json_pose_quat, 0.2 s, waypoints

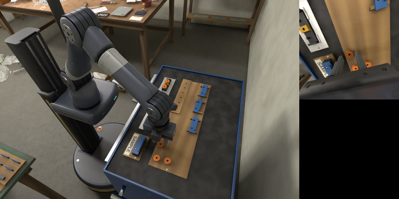R 542 -141 32, 0 0 -100, 100 1 0, 36. Base. Camera 679 -470 678, -30 60 -74, 92 38 -7
{"arm": {"position": [0.542, -0.141, 0.032], "rotation": [0.002, -0.705, -0.709, -0.001], "gripper": 0.036}, "base": [0.000, 0.000, 0.000]}

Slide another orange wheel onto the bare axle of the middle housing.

{"arm": {"position": [0.542, -0.142, 0.031], "rotation": [-0.001, -0.705, -0.709, 0.000]}}
